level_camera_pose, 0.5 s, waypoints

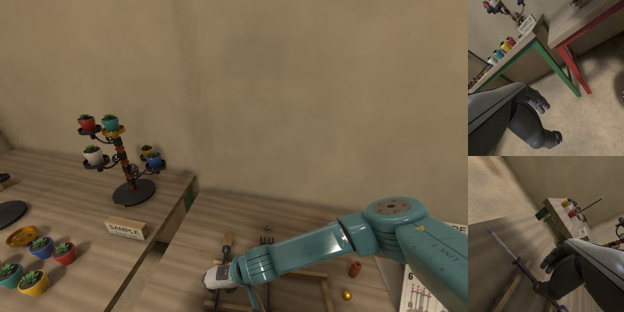R -38 623 283, 3 98 18, -99 0 15, 28, tips 15 26 124, 21 68 126, 4 68 125. L -406 725 -195, 0 100 0, 27 0 -96, 49, tips 15 -15 124, 21 -79 126, 4 -79 125. Base. Head -15 31. Camera 1335, 0 51 86, 100 0 0
R490656321503598518401500515028t500500500i500500500m500500500 L398681201500600500527500404049t500500500i500500500m500500500 B500500500 E500500

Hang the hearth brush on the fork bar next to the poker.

Lt500501500 B506499515
